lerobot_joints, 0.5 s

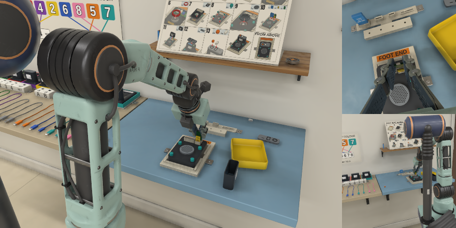R joints -13 -1 0 121 3 25 -4, 523 116 79, 54 14 -83, 24 -97 -1, 19. Torso joints 143. Base. Camera -148 -317 578, 68 56 -48, 63 -77 -1
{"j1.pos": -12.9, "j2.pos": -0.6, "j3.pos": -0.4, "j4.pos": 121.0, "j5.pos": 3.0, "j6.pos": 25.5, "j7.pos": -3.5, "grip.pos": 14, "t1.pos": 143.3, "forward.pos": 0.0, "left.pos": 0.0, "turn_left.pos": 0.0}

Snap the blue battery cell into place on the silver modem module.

{"j1.pos": -12.8, "j2.pos": -0.6, "j3.pos": -0.5, "j4.pos": 120.7, "j5.pos": 3.9, "j6.pos": 26.1, "j7.pos": -4.3, "grip.pos": 30, "t1.pos": 143.4, "forward.pos": 0.0, "left.pos": -0.1, "turn_left.pos": 0.0}
